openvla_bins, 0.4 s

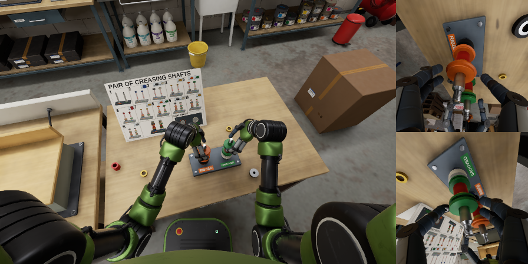R 147 49 788, -46 48 75, -17 78 -60, 64, tips 0 -41 145, 12 40 146, -12 40 146. L 26 73 771, 38 54 75, 0 -81 58, 70, tips 0 44 146, 12 -43 147, -12 -42 146. Base. Head 0 58. Camera 857, 0 -52 -85

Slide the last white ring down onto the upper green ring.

148 126 114 128 128 128 135 128 127 128 128 128 128 128 129 128 104 120 114 128 128 128 131 128 125 128 128 130 127 128 130 128 128 128 128 128 128
